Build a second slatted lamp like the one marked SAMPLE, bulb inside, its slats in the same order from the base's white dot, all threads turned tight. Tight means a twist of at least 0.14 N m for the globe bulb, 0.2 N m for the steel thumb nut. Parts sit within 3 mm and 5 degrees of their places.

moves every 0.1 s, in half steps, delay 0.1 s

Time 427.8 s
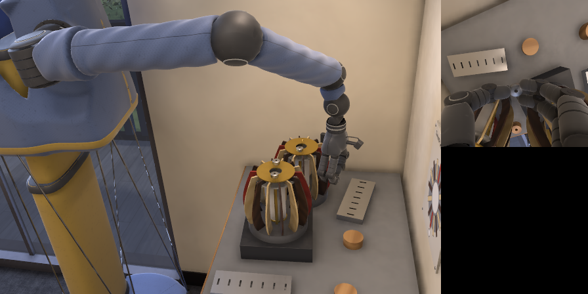C531 R568717558501600500446500416013t500482658i515518660m485517660e496574495

R463446617501408502500e515466567
R461448618500406500500e513452578
R462448620500406500500e509440592
R462448620498406501500e506444595
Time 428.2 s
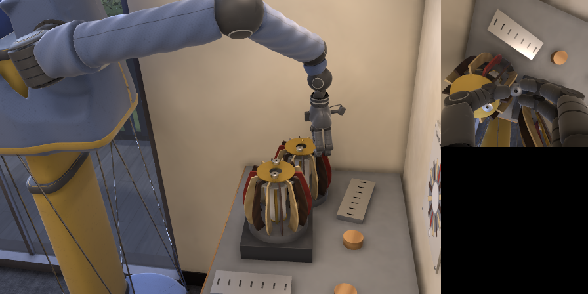C531 R561706583501600500514500401013t500482658i515518660m485517660e498563509

R462452620501406502500e503448599
R462462615501408502500
R471490591500426500500
R481526555500458500500
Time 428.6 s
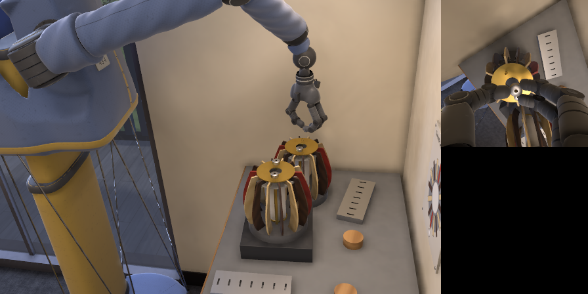C531 R553697607501600500574499432013t500482658i515518660m485517660e499549530

R493548522501484502500t500512494m500488493
R498546505
R500528500502500499500
R496510501
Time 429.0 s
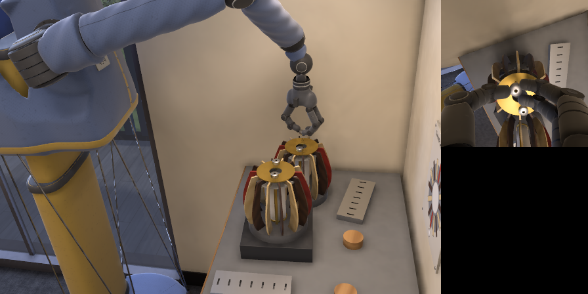C531 R552706612500600500582500442013t500482658i515518660m485517660e500553539

hold
hold
hold
hold
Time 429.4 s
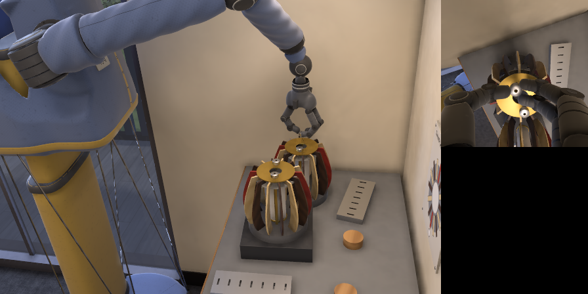C531 R551707612500600500582500442013t500482658i515518660m485517660e501554538

hold
R500500500
R499498498
hold
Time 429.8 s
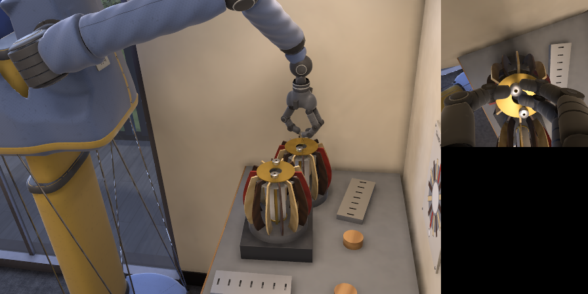C531 R552707612500600500582500442013t500482658i515518660m485517660e501555538

R499496503
hold
R499500503
R497504503
R497506503
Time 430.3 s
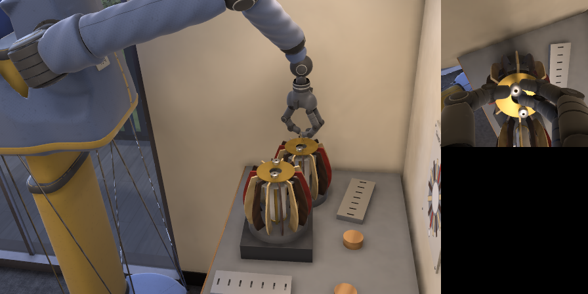C531 R552707611500600500582500442013t500482658i515518660m485517660e501555538

R497508503
R499508503
R499506503
R499504503
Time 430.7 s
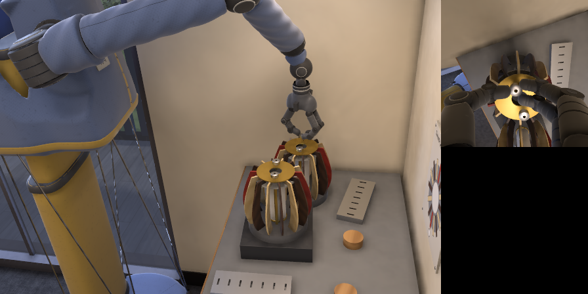C531 R552709612500600500582500442013t500482658i515518660m485517660e501556538

R497504503
R497504503
R499504503
R499504503
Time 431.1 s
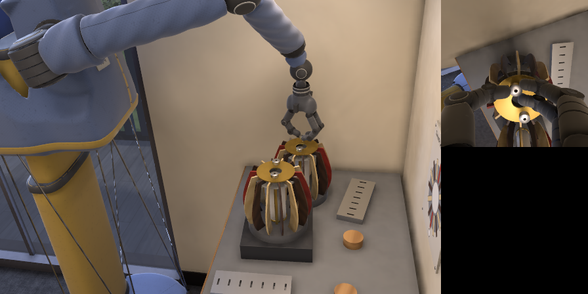C531 R552711612500600500582500442013t500482658i515518660m485517660e501557538

R499504503
R499498503
hold
hold
hold
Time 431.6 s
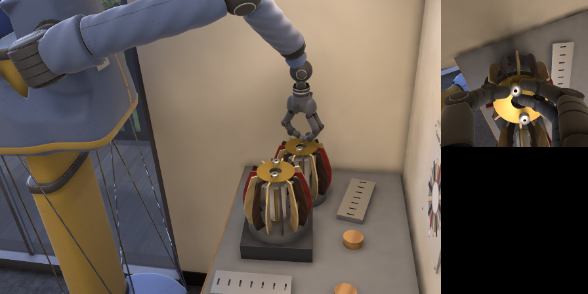C531 R552711611500600500582500442013t500482658i515517660m485517660e501558538

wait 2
R499498503500514500500
R499498503500534500500t500509496i500489494m500490495
R499498503500556500500t500507497i500491494m500492495
R499498503500576500500t500506498i500492495m500493496
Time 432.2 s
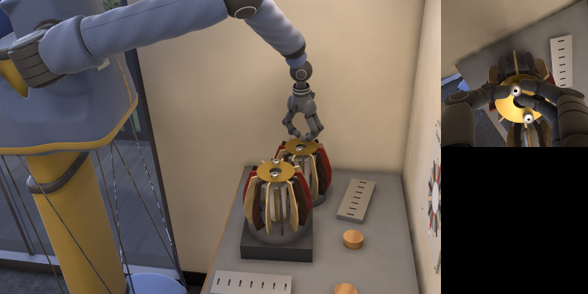C531 R552711612500600500570500429013t500481658i515517660m485517660e502559537

R499498504500590500500t500505498m500494496
R501498504500600500500i500493495
R501498502500604500500t500504499i500494496m500495497
R501498502500606500500
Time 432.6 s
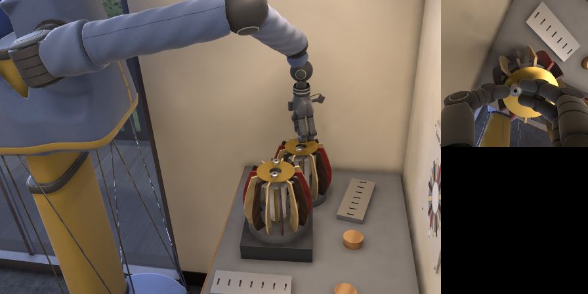C531 R552711612500600500509500400013t500481658i515517660m485517660e503568531

R501498502500604500500
R501498502500604500500e503546484
R501498502500606500500
R500498500500606500500
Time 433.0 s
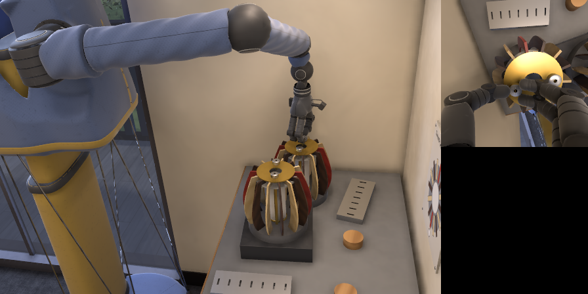C531 R553711612500600501436501423014t500481659i515517660m485517660e504578525

R500498500500602500500m500495497
R500498500498600501500i500495497
R500500500498598501500t500504498
R500500500500598500500e501536496
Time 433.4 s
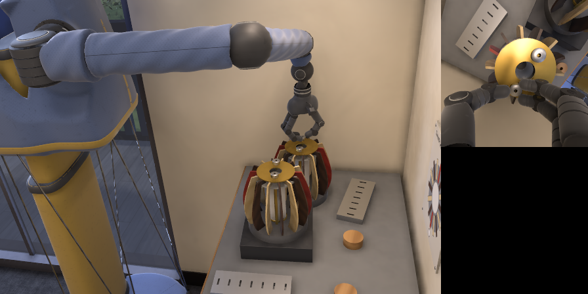C531 R553711611500600500401500489014t500481659i515517660m485518660e504588522

R499498498500600500500
R497500499500600500500
R497500499500600500500
R497498499500600500500
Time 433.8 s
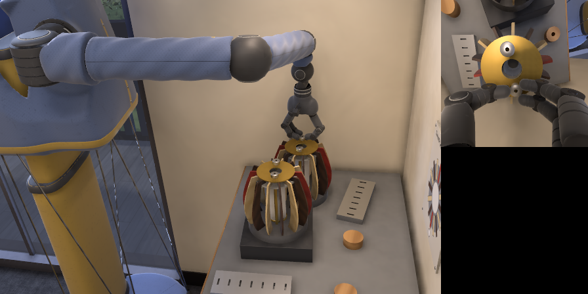C531 R553711611500600500420500559014t500481659i515518660m485518660e503595520

R497498499500600500500
R497500499500600500500e497530497
R496500499500600500500
R496500499500598500500
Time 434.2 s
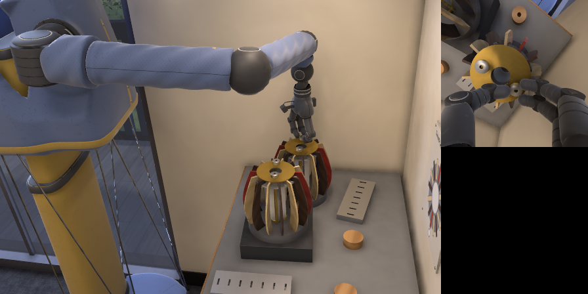C531 R552711611500600501481500598014t500482658i515518660m485518660e502603518

R496500501500598500500
R496500501498598501500e498524505
R496500501498596501500e501508508
R496500501500594500500e501502504
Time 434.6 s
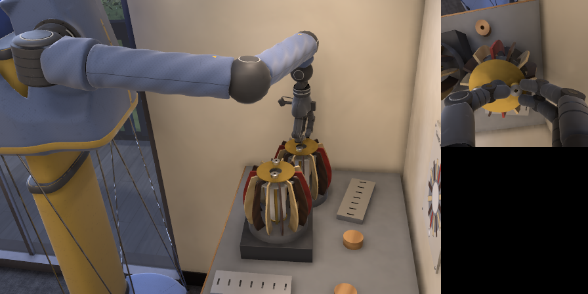C531 R552711611500600500552500585014t500482658i515518659m485518659e502609517

R496500501500594500500e501502504
R496498501500596500500e501502504
R498498501500592500500e499506503
R498498501500562500500
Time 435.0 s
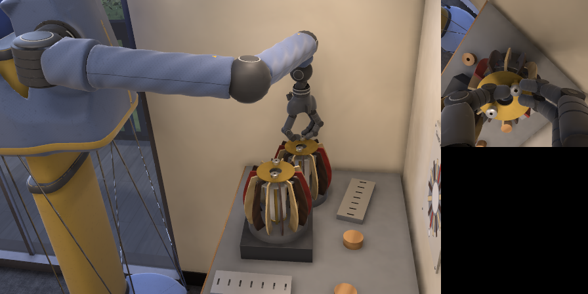C531 R552711611500600500595500531014t500481658i515518660m485517659e502608517

R498500501500526500500
hold
hold
R499498503500500500500
hold
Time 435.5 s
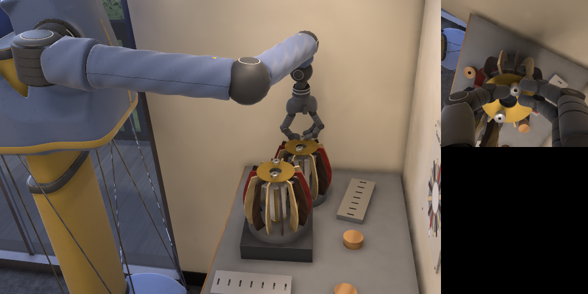C531 R552711611500600500599500511014t500481658i515518659m485517659e502610518

hold
hold
R499498503500500500500
hold
hold
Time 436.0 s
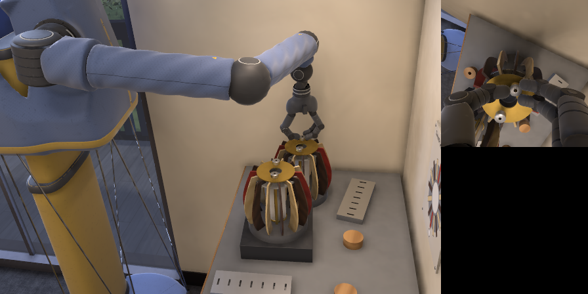C531 R552711611500600500600500510014t500481659i515517659m485517659e502610518

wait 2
R498498501500490500500t500502499i500497499m500498499e503488503
R497498499499478498500t500501500i500499500m500499500e505472502
R497496499499458498500t500499500i500501500m500502500
R497494499500440500500t500497500i500503500m500503500
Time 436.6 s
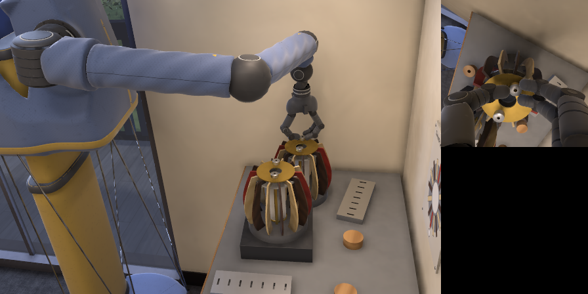C531 R552711611501600500599499517014t500481659i515518660m485516659e502607518

R498492501498420501500t500496500i500504499m500505500
R498490501498406501500t500496500
R499492503500402500500m500503500
R501496502500402500500m500502501e501468504
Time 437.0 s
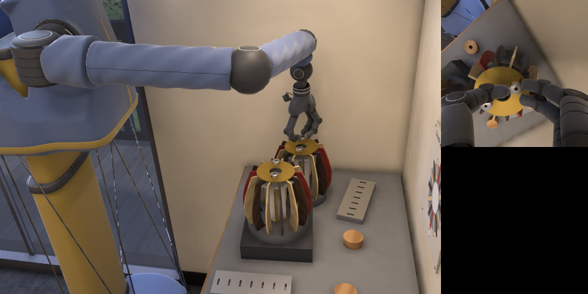C531 R552710610500600500574500567022t500477659i515522659m485520659e503601518

R499498503500400500500i500501501
R499496504500398500500m500501501
R501496502500400500500
R501498502498400501500m500501500e505466515
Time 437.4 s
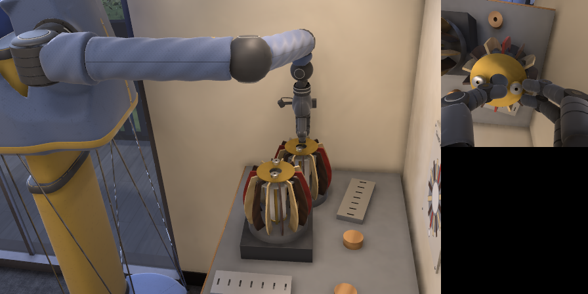C531 R552710611500600500508500600024t500476659i515523660m485522660e503594519

R501496504500400500500
R499496504500402500500
R499496504500400500500e502460516
R499498504500400500500
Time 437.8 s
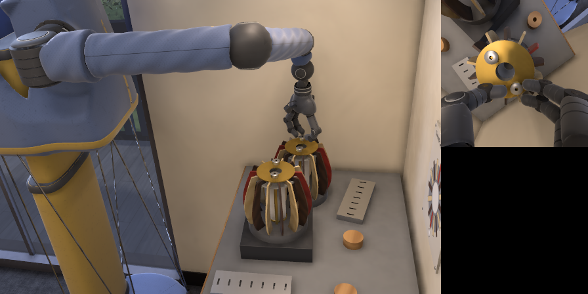C531 R553710611500600500438500579025t500476659i515523660m485523660e504587521

R499496504499400498500
R498498505499400498500
R498498505500398500500e499458528
R498496505500396500500
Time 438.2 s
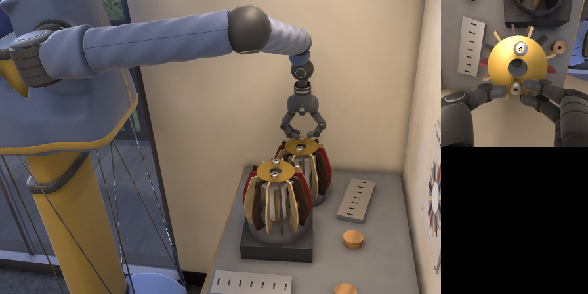C531 R553710611501600500401501515025t500476659i515523660m485523660e504578525

R498496505500396500500
R497498503500396500500
R497496503500394500500
R497496503500394500500e496458536
